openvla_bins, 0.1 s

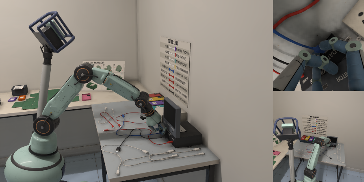R 147 251 1489, 46 80 39, 83 -54 13, 22, tips 0 28 102, 14 3 135, -14 2 135. Base. Camera 710, -2 -95 -30

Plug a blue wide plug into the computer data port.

125 128 127 128 129 125 12 128 128 128 128 128 128 128 128 128 128 128 128
